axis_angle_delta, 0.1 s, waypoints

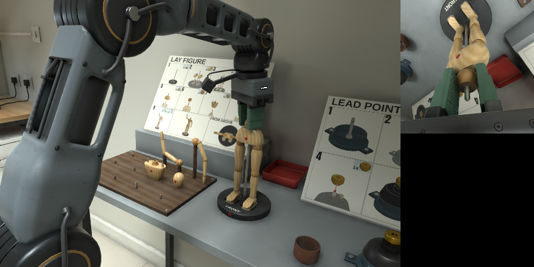R 530 -5 215, 8 -4 -100, 43 90 0, 25. Base. Camera -28 -338 387, 72 63 -31, 67 -75 3

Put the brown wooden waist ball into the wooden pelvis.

position: 0.0 0.0 0.0; rotation: 0.14 0.55 -0.82 0.5; gripper: 3.9
base: 0.0 0.0 0.0
